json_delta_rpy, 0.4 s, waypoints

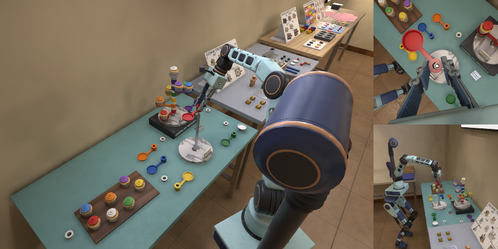R 591 -73 329, 7 43 -90, 99 -17 0, 28. Base. Camera -187 472 996, 65 -40 -64, -49 -87 4

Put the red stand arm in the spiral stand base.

{"arm": {"position": {"x": -0.4, "y": 0.3, "z": -153.4}, "rotation": {"roll": -0.7, "pitch": 0.0, "yaw": 0.0}, "grip": 0.00}, "base": {"forward": 0.0, "left": -0.1, "turn_left": 0.0}}
